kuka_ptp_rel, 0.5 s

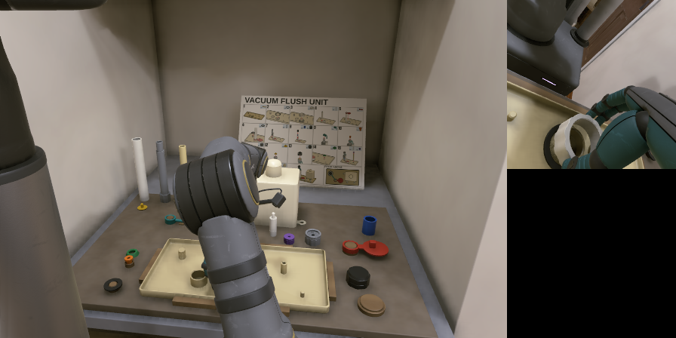R joints -53 25 -49 95 35 103 -157, 359 128 70, 0 0 -100, -90 43 0, 52, tips 13 6 105, 18 71 106, 4 72 105. Torso joints 372. Base. Camera -223 -5 541, 91 12 -40, 13 -99 0

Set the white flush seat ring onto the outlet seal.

PTP_REL {A1 3.19, A2 -0.20, A3 3.93, A4 0.68, A5 -0.68, A6 -1.52, A7 0.10}
GRIP(37.8)
